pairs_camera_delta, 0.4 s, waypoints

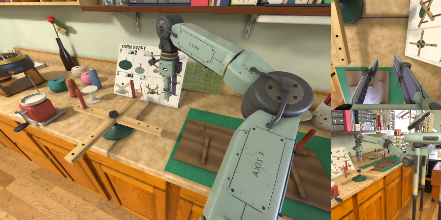R 15 -74 598, 0 79 61, 37 -57 73, 40. Base. Camera 446, 0 -80 -61

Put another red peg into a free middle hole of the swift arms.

position x=+136 y=+35 z=-49 rotation rx=-0.6 ry=+0.0 rz=+0.0 | base forward=+0 left=+0 turn_left=+0.0
